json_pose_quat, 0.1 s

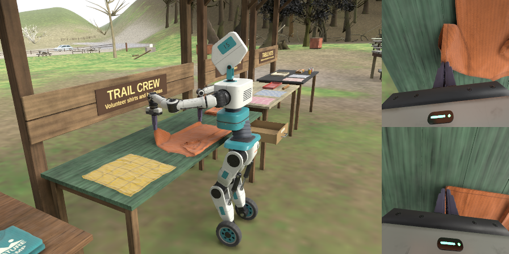R 477 -272 845, 3 0 -100, -100 2 -3, 4. L 597 245 903, -2 0 -100, -100 2 2, 2. Base. Camera -804 2061 1654, 48 -82 -31, -86 -50 -2
{"right": {"position": [0.477, -0.272, 0.845], "rotation": [0.010, -0.700, 0.714, -0.008], "gripper": 0.004}, "left": {"position": [0.597, 0.245, 0.903], "rotation": [0.005, 0.700, -0.714, -0.006], "gripper": 0.002}, "base": [0.000, 0.000, 0.000]}

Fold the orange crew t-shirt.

{"right": {"position": [0.474, -0.271, 0.848], "gripper": 0.006}, "left": {"position": [0.590, 0.246, 0.911], "gripper": 0.004}}
